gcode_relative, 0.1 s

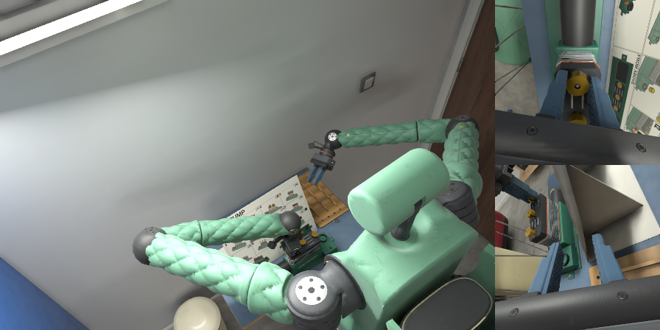R 636 -206 203, -30 81 -50, 87 2 -50, 35. L 443 57 152, 0 0 -100, 98 -22 0, 25. Base. Camera -205 496 1636, 58 -28 -76, -53 -84 -10

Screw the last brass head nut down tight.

T2 G91 G1 X0.0 Y0.0 Z0.0 A0.0 B0.0 C-11.7 S0.0
